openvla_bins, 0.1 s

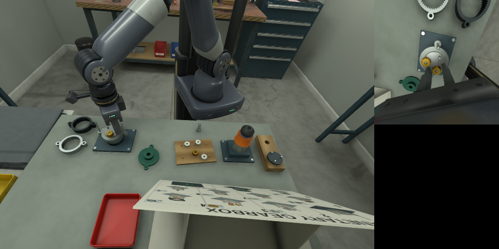R -241 8 577, -7 66 75, -47 -68 56, 27. Base. Camera 522, 7 -66 -75

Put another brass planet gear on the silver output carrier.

128 125 125 128 128 128 77 128 128 128
